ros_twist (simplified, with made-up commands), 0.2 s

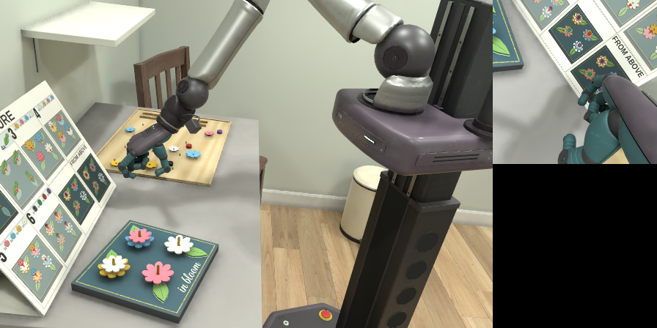R 554 -192 877, 0 0 -100, 99 11 0, 29, tips 17 16 107, 16 77 107, 6 44 74, -10 40 66, -21 39 60. Base. Camera 660 720 1429, -33 -82 -48, -94 31 11

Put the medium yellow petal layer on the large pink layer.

twist: {linear: {x: -0.042, y: -0.231, z: -0.035}, angular: {x: 0.01, y: 0.00, z: 0.37}}
gripper: {position: 0.029}
thumb: {thumb_x: 0.000, thumb_y: 0.000, thumb_z: 0.000}
index: {index_x: 0.000, index_y: 0.000, index_z: 0.000}
middle: {middle_x: 0.000, middle_y: 0.000, middle_z: 0.000}
ring: {ring_x: 0.000, ring_y: 0.000, ring_z: 0.000}
little: {little_x: 0.000, little_y: 0.000, little_z: 0.000}
cmd_vel: {linear: {x: 0.000, y: 0.000}, angular: {z: 0.00}}
